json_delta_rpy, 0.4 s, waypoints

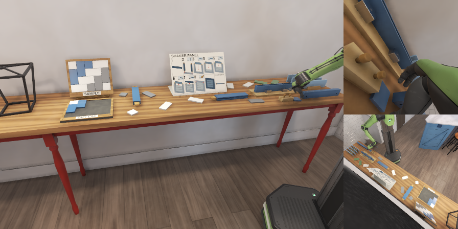R 101 -523 51, -54 -22 -81, 18 -97 14, 64, tips 15 7 124, 24 86 126, 6 86 125, -10 40 66. Base. Camera 735 929 628, 16 -85 -51, -98 -20 2

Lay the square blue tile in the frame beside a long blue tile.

{"arm": {"position": {"x": -3.2, "y": -0.2, "z": 0.1}, "rotation": {"roll": 0.0, "pitch": -0.2, "yaw": 0.0}, "thumb": {"thumb_x": -0.2, "thumb_y": 0.1, "thumb_z": 0.0}, "index": {"index_x": 0.0, "index_y": -0.1, "index_z": 0.0}, "middle": {"middle_x": 0.0, "middle_y": 0.2, "middle_z": 0.0}, "ring": {"ring_x": 0.0, "ring_y": 0.1, "ring_z": -0.4}}, "base": {"forward": -22.1, "left": 0.0, "turn_left": 0.0}}
